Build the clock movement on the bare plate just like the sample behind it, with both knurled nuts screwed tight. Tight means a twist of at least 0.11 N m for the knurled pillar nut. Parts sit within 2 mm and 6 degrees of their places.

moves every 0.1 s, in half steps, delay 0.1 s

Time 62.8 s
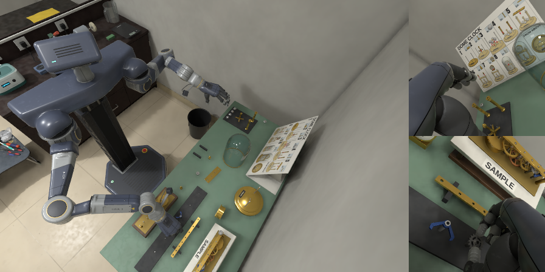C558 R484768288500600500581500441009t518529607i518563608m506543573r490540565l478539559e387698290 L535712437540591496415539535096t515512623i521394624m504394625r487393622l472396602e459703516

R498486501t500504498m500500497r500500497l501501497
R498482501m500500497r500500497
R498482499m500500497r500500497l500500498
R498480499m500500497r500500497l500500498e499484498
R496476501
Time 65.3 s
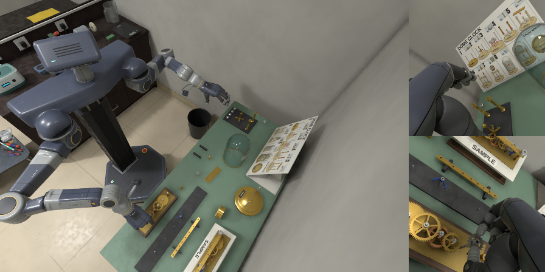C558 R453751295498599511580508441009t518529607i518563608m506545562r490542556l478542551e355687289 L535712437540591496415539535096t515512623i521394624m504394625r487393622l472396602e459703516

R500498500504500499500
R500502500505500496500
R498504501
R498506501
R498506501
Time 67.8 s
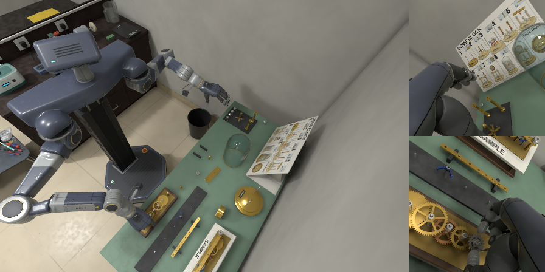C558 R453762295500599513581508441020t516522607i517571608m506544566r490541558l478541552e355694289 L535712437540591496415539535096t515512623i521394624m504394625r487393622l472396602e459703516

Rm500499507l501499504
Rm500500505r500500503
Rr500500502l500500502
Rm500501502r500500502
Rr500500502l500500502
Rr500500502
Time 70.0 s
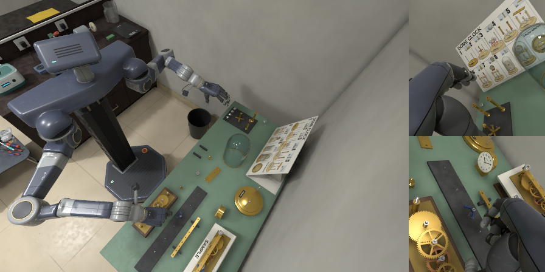C558 R468751298497600507600503503031t515515607i516578608m506544574r490540566l479539560e365694288 L535712437540591496415539535096t515512623i521394624m504394625r487393622l472396602e459703516

R529500506498464499500
R529500506497464497500
R527502507497462497500
R527500507497462497500e550514508
R527500507499462496500e548504508
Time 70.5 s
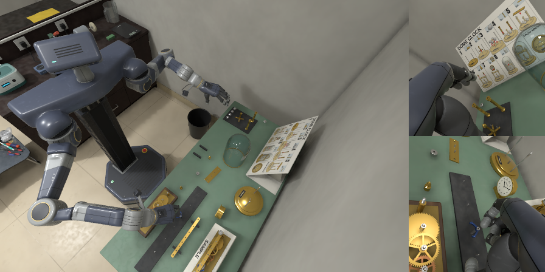C558 R477752299497600504593501537031t515515607i516578608m506544574r490540566l479539560e376700289 L535712437540591496415539535096t515512623i521394624m504394625r487393622l472396602e459703516

R525502505499462496500e549506510
R520502504497462497500
R516502506497462497500
R514502504497462497500
R516506504498464499500
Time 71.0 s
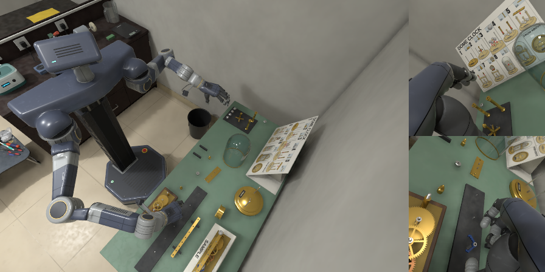C558 R483752300499600502574500567031t515515607i516578608m506544574r490540566l479539560e389702291 L535712437540591496415539535096t515512623i521394624m504394625r487393622l472396602e459703516

R525514505498470499500
R529524506498478499500
R523536506498488499500
R514540504
R504526501
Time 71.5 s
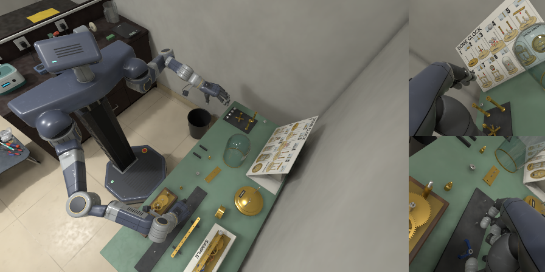C558 R490759302500600500558500581031t515515607i516578608m506544574r490540566l479539560e403704297 L535712437540591496415539535096t515512623i521394624m504394625r487393622l472396602e459703516

R499508498e505498503
Re504494501
hold
R496502501
R496514499502500499500
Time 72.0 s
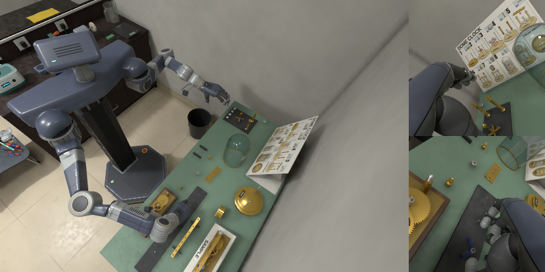C558 R490761301500600499558500581031t515515607i516578608m506544574r490540566l479539560e404704298 L535712437540591496415539535096t515512623i521394624m504394625r487393622l472396602e459703516

R493524498502502499500
R494528500
R496524499
R498518501
R498510501
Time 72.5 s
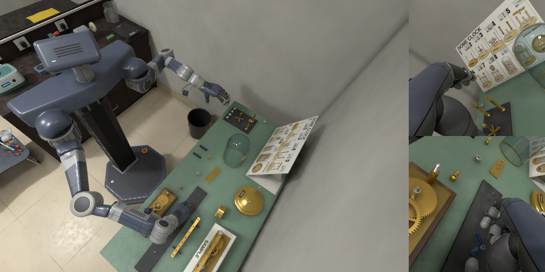C558 R490768301500600500559500581031t515515607i516578608m506544574r490540566l479539560e404708299 L535712437540591496415539535096t515512623i521394624m504394625r487393622l472396602e459703516

hold
hold
Rt501503499i501496499
Rt501505499
Ri501495500
Rt501505500i500495501
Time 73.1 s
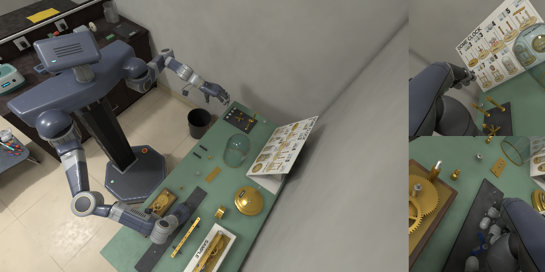C558 R490769301500600500559500581027t516518607i517575607m506544574r490540566l479539560e404708299 L535712437540591496415539535096t515512623i521394624m504394625r487393622l472396602e459703516

Ri500495500
Ri500495500
Rt500502500i501495500
Ri501495500
Rt500500499i500499499
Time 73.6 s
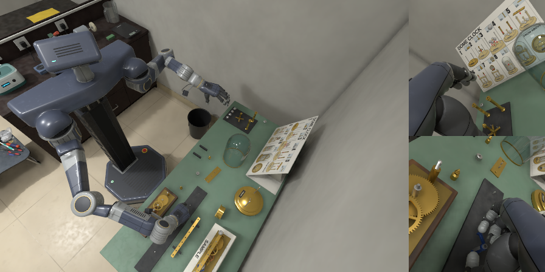C558 R490769301500600500559500581019t517522607i517569608m506544574r490540566l479539560e404708299 L535712437540591496415539535096t515512623i521394624m504394625r487393622l472396602e459703516

Rt500502499i500499499m500500498r500500497l500500498
Rm500500497l500500497
R498492501t500503499i500496499m500500497r500500497
R498486501m500500497r500500497l500501498
R498484501
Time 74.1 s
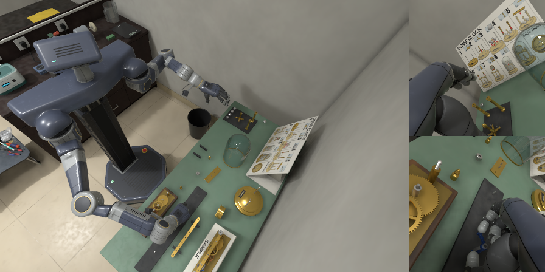C558 R490768301500600500559500581018t517523607i517569608m506544571r490540563l479539557e404708299 L535712437540591496415539535096t515512623i521394624m504394625r487393622l472396602e459703516

R498482501
R498480499
R496476499
R496470501e500482494
R498466501e505480494
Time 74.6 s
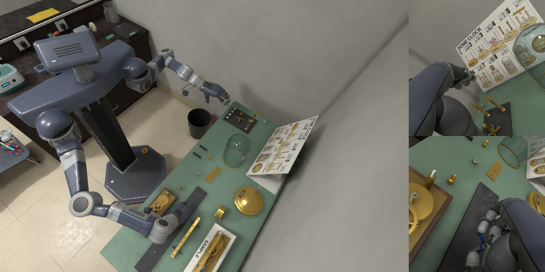C558 R490763301500600500559500581018t517523607i517569608m506544569r490540561l479540556e403706298 L535712437540591496415539535096t515512623i521394624m504394625r487393622l472396602e459703516

R498476501e503486497
hold
hold
hold
R487488498502516499500
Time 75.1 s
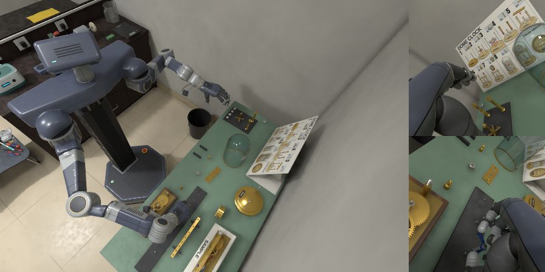C558 R490759301500600500559500581018t517523607i517569608m506544569r490540561l479540556e403703297 L535712437540591496415539535096t515512623i521394624m504394625r487393622l472396602e459703516

R475476495502530499500
R469470493502536499500
R467472495502538499500
R465474494502538501500e435488480
R463478494502538501500e434482482
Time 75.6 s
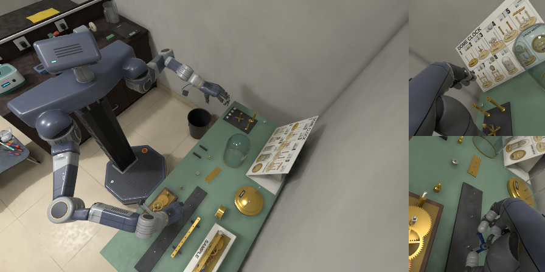C558 R482752300500600502582499558018t517523607i517569608m506544569r490540561l479540556e386702291 L534712437540591496415539535096t515512623i521394624m504394625r487393622l472396602e459703516

R465482494502538499500
R467486493502536499500
R471490494502536499500
R472494496502538501500
R471496494502538501500e459476496
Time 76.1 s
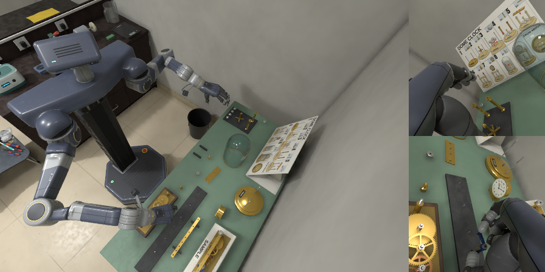C558 R474749298501600503597498526018t517523607i517569608m506544569r490540561l479540556e371698288 L535712437540591496415539535096t515512623i521394624m504394625r487393622l472396602e459703516

R469496495502538499500e461472497
R467498495502536499500e462474499
R465498494502536499500
R464498492502538499500
R465498494502538499500
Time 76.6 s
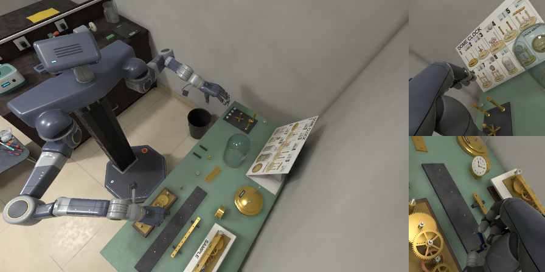C558 R466749296503600504600498494018t517523607i517569608m506544569r490540561l479540556e362692288 L535712437540591496415539535096t515512623i521394624m504394625r487393622l472396602e459703516

R465500494502538501500
R465500494502538501500
R467498493502538499500
R467498493502538499500e482490503
R472500496502538501500
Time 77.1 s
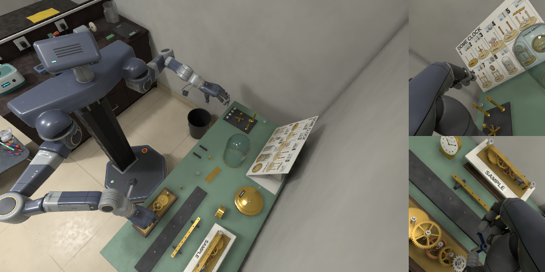C558 R457748295505600505591498460018t517523607i517569608m506544569r490540561l479540556e354689289 L535712437540591496415539535096t515512623i521394624m504394625r487393622l472396602e459703516

R479502498502536501500
R480508498500524500500
R480512498500510500500
R485508498
hold
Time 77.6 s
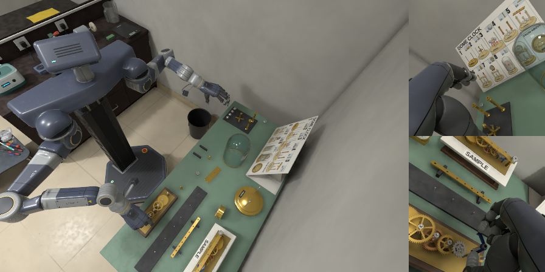C558 R452750294505600505580499440018t517523607i517569608m506544569r490540561l479540556e351689290 L535712437540591496415539535096t515512623i521394624m504394625r487393622l472396602e459703516

hold
hold
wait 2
R498502501498502499500
R500506500496502499500
R501508502496502501500
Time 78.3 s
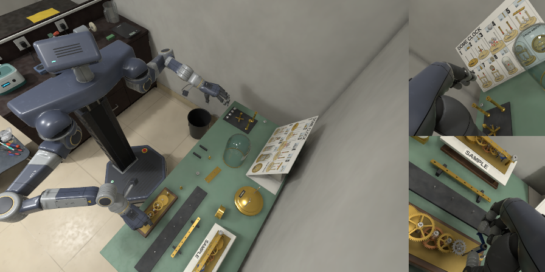C558 R452751293506600504580498440018t517523607i517569608m506544569r490540561l479540556e351690290 L535712437540591496415539535096t515512623i521394624m504394625r487393622l472396602e459703516

R498506501
R498506501
R498506501
R498506501
R498506501
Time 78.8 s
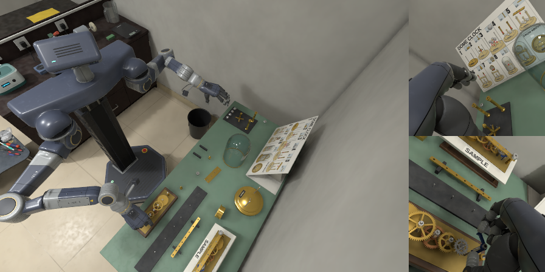C558 R452753293505600502580498440018t517523607i517569608m506544569r490540561l479540556e351691290 L535712437540591496415539535096t515512623i521394624m504394625r487393622l472396602e459703516

R498504501
hold
hold
R498510501
R498520501e502506499
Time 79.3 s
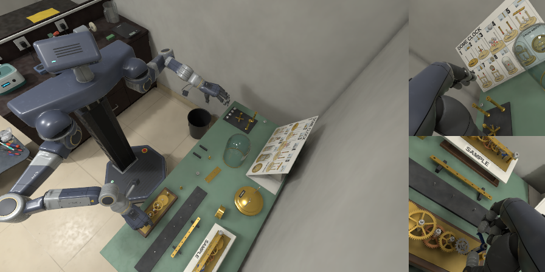C558 R452754293505600503580498440018t517523607i517569608m506544569r490540561l479540556e351692290 L535712437540591496415539535096t515512623i521394624m504394625r487393622l472396602e459703516

R498526501
R498524501
R498522501
R498518501t500501499i501496498m500500499r500501499l500500499
R498512501t500501500i500499500
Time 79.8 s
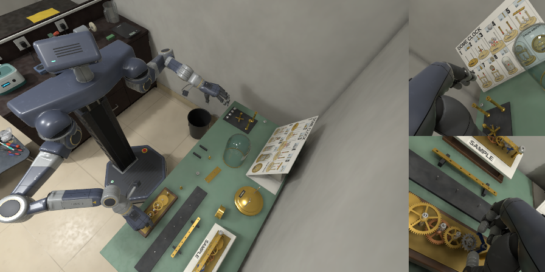C558 R452760293505600503580498440018t517523607i517569608m506544569r490540561l479540556e352695290 L535712437540591496415539535096t515512623i521394624m504394625r487393622l472396602e459703516

Rt500499500i500501500m500500501r500499500l500500501
Rt500498500i500503500m500500501r500499501l500500501
Rt499496500i499504500
Rt499493501i499509500m500500501r500500501l500500501
Rt499495500i499507499m500500503r500500502l500500502
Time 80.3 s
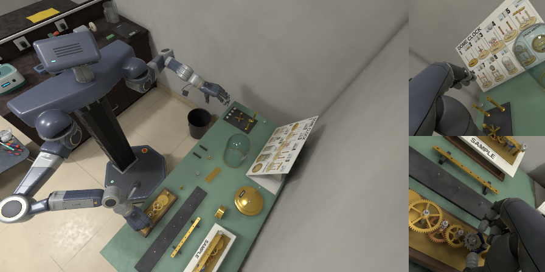C558 R452762293505600503580498440022t517521607i517571608m506544570r490540562l478540556e352697290 L535712437540591496415539535096t515512623i521394624m504394625r487393622l472396602e459703516

Rm500500503l501499502
Rm500500503r500500502l501499502
Rr500500502
Rl500500501
Rr500501502
hold
Rr500500501
hold
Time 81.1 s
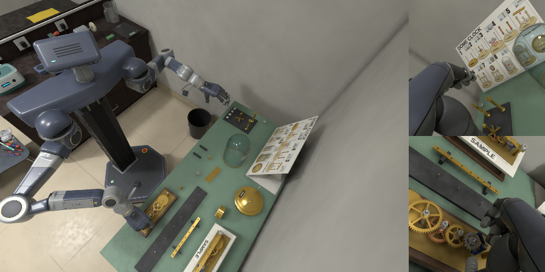C558 R452762293505600503580498440030t516516607i516578607m506544574r490540566l478539559e352697290 L535712437540591496415539535096t515512623i521394624m504394625r487393622l472396602e459703516

R498494501
R498476501
R502456499
R521448494i500499500e525462493
R546452486
R573470478499498502500
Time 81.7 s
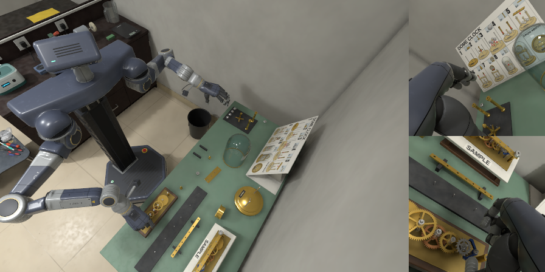C558 R453754293505600502580498439030t516516607i516578607m506544574r490540566l478539559e353692289 L534712437540591496415539535096t515512623i521394624m504394625r487393622l472396602e459703516

R590492473e591492491
R598502471499498502500
R597502469497498503500
R598502471
R596506471498500501500e598508519
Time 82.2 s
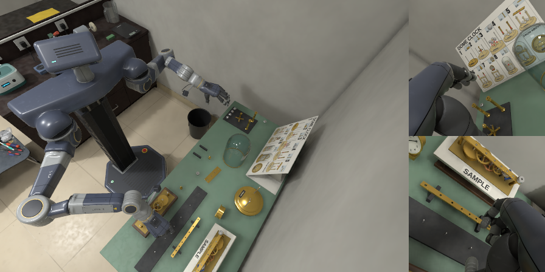C558 R477751285502600502581499441030t516516607i516578607m506544574r490540566l478539559e377690288 L535712437540591496415539535096t515512623i521394624m504394625r487393622l472396602e460703516

R589516471496500501500e591512525
R577526473496500501500e584520529
R549538483e555524523
R520542492
R503528497
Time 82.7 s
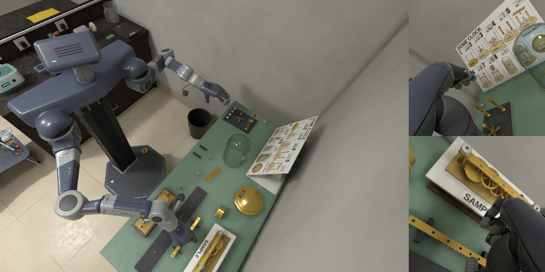C558 R499757278500600501581501441030t516516607i516578607m506544574r490540566l478539559e399694294 L535712437540591496415539535096t515512623i521394624m504394625r487393622l472396602e459703516

hold
hold
hold
hold
Rt501498504i500503506m500500505
Rt503492512i501512514m499505523
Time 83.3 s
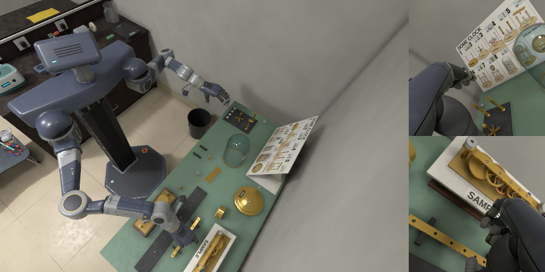C558 R500760278500600500581500441030t516516607i516578607m506544574r490540566l478539559e400696294 L535712437540591496415539535096t515512623i521394624m504394625r487393622l472396602e459703516

Rt500482516i503521516m498528544
Rt497477511i505521509m498551543
Rt499482504i505511503m499548525
Rt499490500i505504501m503536507
Ri503503500m502518500
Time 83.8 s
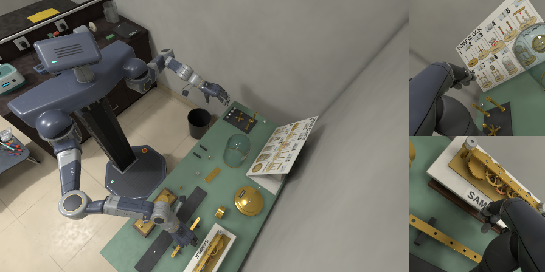C558 R500760278500600500581500441089t516492624i520603624m504589625r490540566l478539559e400696294 L535712437540591496415539535096t515512623i521394624m504394625r487393622l472396602e459703516

hold
hold
R498518499t499503501i500497501m500496500
R498538499t499512501i500488501m500488500
R498544499t500515501i500486501m500487500
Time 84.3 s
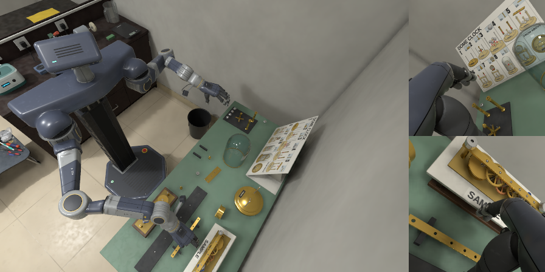C558 R500762277500600500581500441096t515489623i523605624m506605625r490540566l478539559e400697295 L535712437540591496415539535096t515512623i521394624m504394625r487393622l472396602e459703516

R498536501t500512500i501489500m500488500
R496524501t500510499i501490499m500488500
R496512501t500513500i500489500m500488500
Rt500514500i500488500m500488500
R498500501t500512500i500488500m500488500
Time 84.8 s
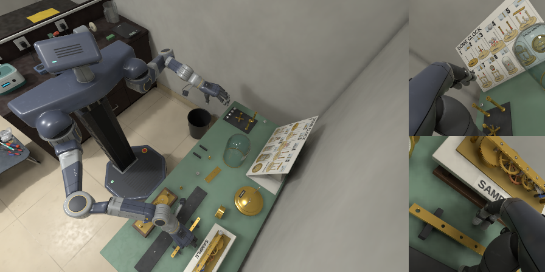C558 R500770277500600500581500441060t515509624i524584625m506585625r490540566l478539559e401702296 L535712437540591496415539535096t515512623i521394624m504394625r487393622l472396602e459703516

Rt500503500i500495500m500495500
Rt500502500i500495500m500495500
Rt500502500i500495500m500495500
Rt500503500i500495500
Rt500504500i500495500m501495500
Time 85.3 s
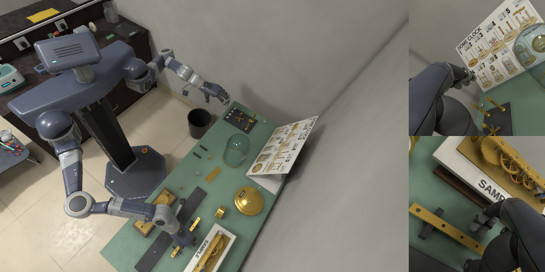C558 R500771277500600500581500441038t515519624i524572625m506572625r490540566l478539559e401702296 L535712437540591496415539535096t515512623i521394624m504394625r487393622l472396602e459703516

Rt500504500i500495500m501495500
Rt500504500i500495500m500495500
Rt500504500i500495500m500495500
Rt500505500i500495500m500495500
Rt500505500i500494500m500495500
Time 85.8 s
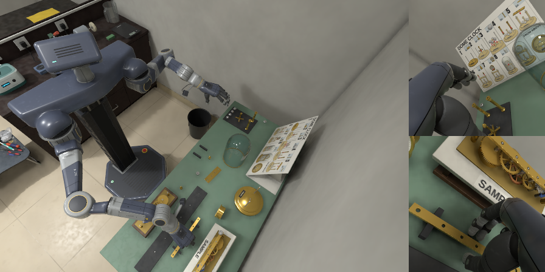C558 R500771277500600500581500441024t515525624i524564626m506565625r490540566l478539559e401702296 L535712437540591496415539535096t515512623i521394624m504394625r487393622l472396602e459703516

Rt500505500i500494500m500495500
Rt500505500i500494500m500495500
Rt500505500i500494500m500495500
Rt500501500i500499500m500495500
Rt500505499i499497499m500498499r500500499
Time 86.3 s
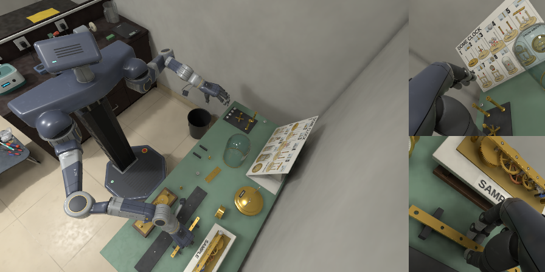C558 R500771277500600500581500441011t515531625i524557626m507558626r490540566l478539559e401702296 L535712437540591496415539535096t515512623i521394624m504394625r487393622l472396602e459703516

Rt500507498i499497498r500500497l501500498
hold
R498492501t501509498i499495499m499496499r500500497l501500497
R498486501r500500497
R498480501m500495498r500500497l500500498
